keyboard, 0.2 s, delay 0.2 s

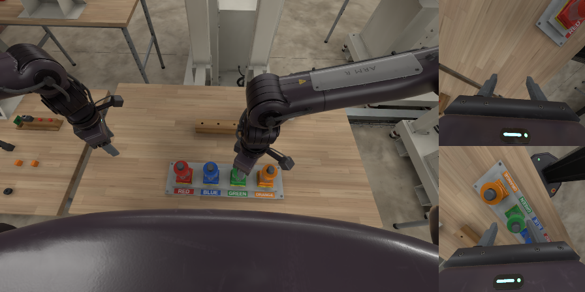R 85 549 225, 0 100 0, -55 0 -84, 64. L -337 537 296, 1 100 0, 46 -1 -89, 64. Base. Head 2 62. Camera 694, 0 88 47, 100 0 0

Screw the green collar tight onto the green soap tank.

R> d42 r10 s2 q6 L> d1
